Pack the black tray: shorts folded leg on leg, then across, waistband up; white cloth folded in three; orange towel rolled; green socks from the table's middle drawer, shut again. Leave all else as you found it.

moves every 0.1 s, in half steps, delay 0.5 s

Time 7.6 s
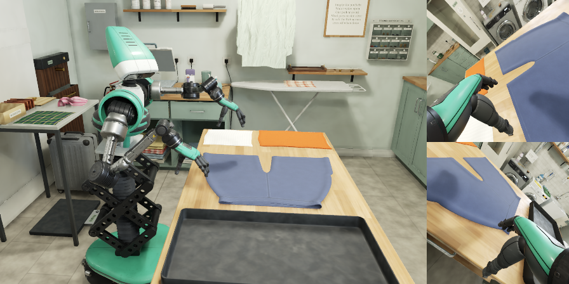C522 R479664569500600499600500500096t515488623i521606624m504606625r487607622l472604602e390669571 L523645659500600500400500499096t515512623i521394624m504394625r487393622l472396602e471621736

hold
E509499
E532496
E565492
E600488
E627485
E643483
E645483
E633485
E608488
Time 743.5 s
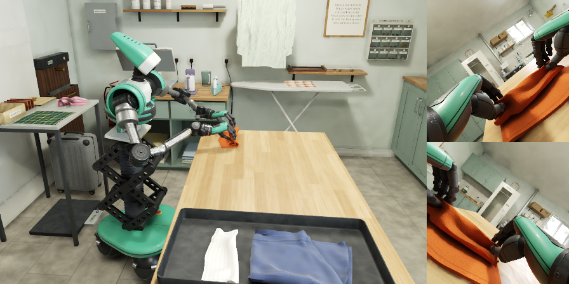C522 R527676700571570512568428512004t517532625i522553626m503550627r487548622l472549609e411677637 L528676742566570471437572529006t515465624i520442626m503445627r487452622l473450609e448656843

R476502501500500502500 L480502503502500502500
R476504501500500504500 L480502503502500504500
R476504503500500506500 L480502503502500504500
R478504501498500506500 L480502501502500506500e500490506
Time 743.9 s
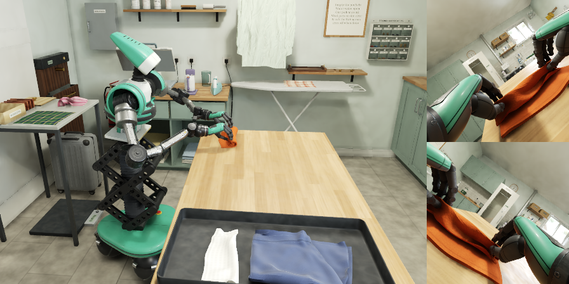C522 R522676700572569512568427512004t517532625i522552626m503550627r487548622l472549609e407678637 L523677743566569470437573528006t515465624i520442626m503445627r487452622l473450609e446656844

R478502501498500506500t499516495 L480502503504500506500
R478504501498500508500 L480502503504500506500
R482504501 L484502502502500506500
R488502500498500504500 L490500502
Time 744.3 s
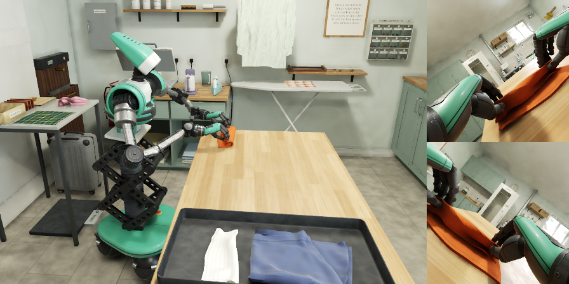C522 R517677700570570513569429512004t517532625i522552626m503550627r487548622l472549609e404678635 L519677743565570471436571529006t515465624i520442626m503445627r487453622l473450609e445656845

L496500502
R496500500500500502500
hold
R500502498
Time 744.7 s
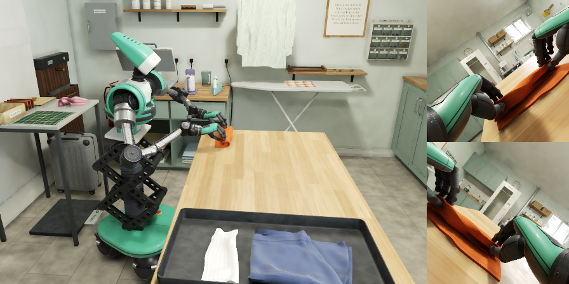C522 R513678701567573512572432513005t517532625i522552626m503550627r487548622l472549609e403676633 L515678743562573472434568530006t515465624i520442626m503445627r487453622l473450609e445654846

hold
R502500498 L502498500
R504498498500500496500 L504496500500500498500
R508496498502500494500 L506494500498500494500
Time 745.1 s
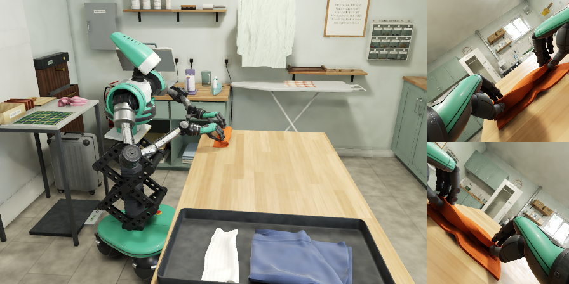C522 R511678701566574512573433513005t517532625i522552626m503550627r487548622l472549609e402676633 L514678744562574472433567530006t515465624i520442626m503445627r487453622l473450609e445654847

R510494498502500490500 L508492500496500490500
R512490500502502488500 L512490500496500488500
R512490500502502488500 L512490502496500488500
R512490500504500488500e498508508 L512490502494500488500
R512490498504500488500 L510492500494500488500
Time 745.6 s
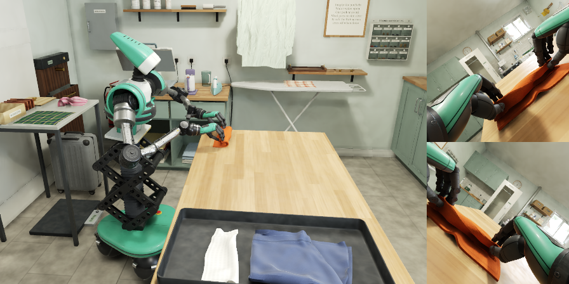C522 R512678701567573512572432513004t517532625i522552626m503550627r487548622l472549609e402676633 L515678743562573472433568530006t515465624i520442626m503445627r487453622l473450609e445654847

R512490498502500486500 L512492500494498488500
R512490500502500486500 L512490500496500488500
R512490500502500488500 L512490500496500488500
R512488500502500488500 L510490500496500488500
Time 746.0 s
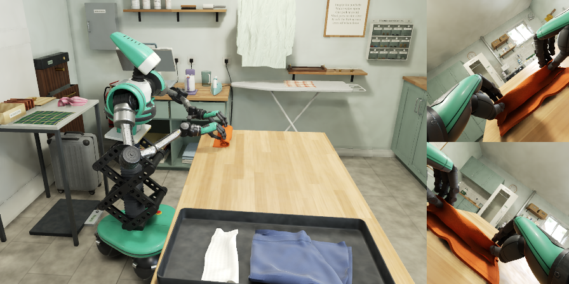C522 R515675701573567513566426511004t517532625i522553626m503550627r487548622l472549609e401679636 L517675743568566469440575528006t515465624i520442626m503445627r487453622l473450609e444656846

R510490500502500488500 L508492500494500490500
R506494500502500492500 L508494500496500492500
R504496498502500494500
L502498500
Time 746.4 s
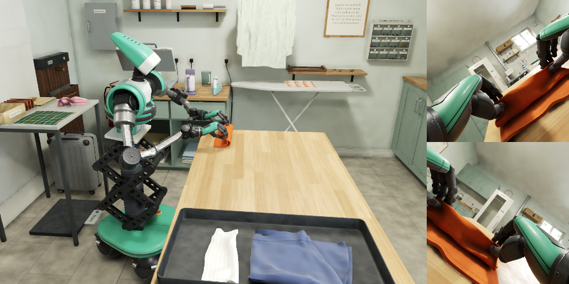C522 R518673700579560513559420510004t517532625i522553626m503550627r487548622l472549609e401681639 L520673743573560468446580525006t515464624i520442626m503445627r487453622l473450609e443658846

hold
hold
hold
hold
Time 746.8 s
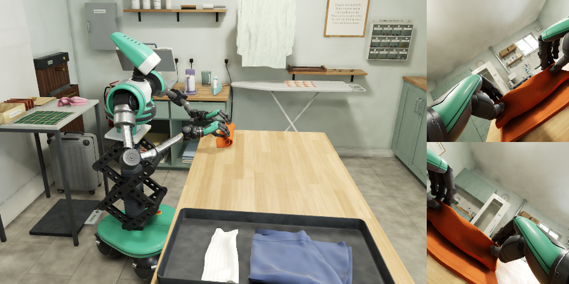C522 R519672700582555514554416510004t517532625i522553626m503550627r487548622l472549609e400684641 L522672743576555466450584523006t515464624i520442626m503445627r487453622l473450609e443659845

R498498500
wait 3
R498500500t499514496i499491497m501494497r500501500l500501500 Lt501488497i500509497m501506497r500499500l499499500
R498502500t498508498i499499499m501502498r500507500l500505500 L498502500t500495499i500504498m501501498r500493500l499495500
R496502500t498501499i499508500m500511500r500511500l499513500 Lt500503500i500497499m501494498r500488500l500488500
R496502500t498498499i499506498m500511498r500513499l500514500 L496502500t499505500i500495499m500492498r500486500l500487500
R496502500t497497500i500511499m500510498r500510500 L496502500t499506500m500493499l500492500
Ri500509498m500505498r500506500l501506500 L496504500i500497500l500494500
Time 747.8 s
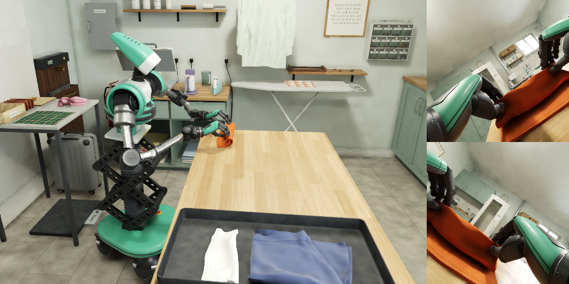C522 R519671700583554514554416509004t517532625i522553626m503550627r487548622l472549609e400684642 L522672743576555466450584523006t515464624i520442626m503445627r487453622l473450609e443659845

R498502502i500506499m500501499 L498504500t500501500i500499500m500499500
R496504502i500500499m500499500 L498504500m500501500
Rt501501500i500498501 L496504500
R496502500
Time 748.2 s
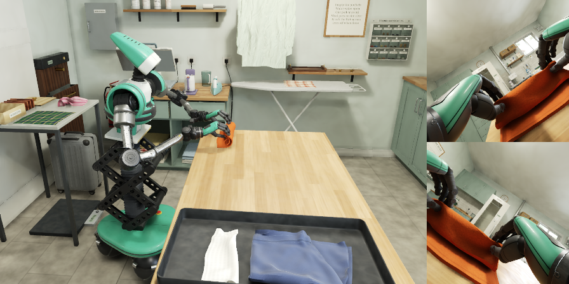C522 R519672700583554514554416509012t516532624i521558626m504560627r487558622l472560609e399684642 L522672743577555466450584523013t515467624i521439626m504439625r487442622l472440609e443659845

hold
Ri500499500 L500500502
hold
L500500500
